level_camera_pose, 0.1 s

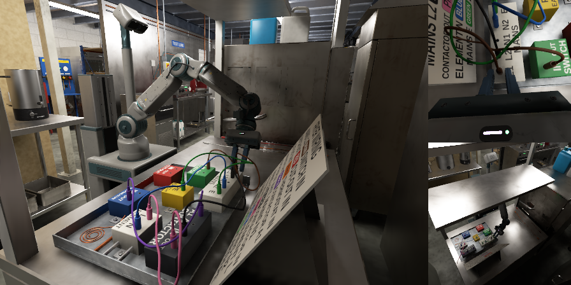R 77 278 688, -22 81 -54, -92 1 39, 21. Base. Camera 356, 0 28 96, 100 -1 0
R519569422478581446408501539021 B500500500

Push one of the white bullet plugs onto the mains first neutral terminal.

R520567424478581446408501539026
